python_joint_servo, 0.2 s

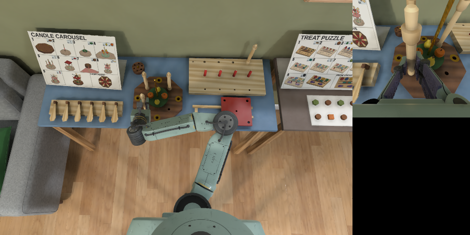R joints 27 103 -93 129 45 -93 -75, 721 226 109, 82 0 -57, 0 -100 0, 17. Torso joints 572. Base. Camera 251 56 1236, 33 1 -94, 2 -100 0
arm.servo_j([0.474, 1.801, -1.623, 2.260, 0.781, -1.621, -1.305])
arm.gripper.move(0.017)
torso.move(0.572)
base.move(0.000, 0.000, 0.000)

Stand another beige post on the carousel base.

arm.servo_j([0.473, 1.799, -1.628, 2.260, 0.777, -1.621, -1.303])
arm.gripper.move(0.010)
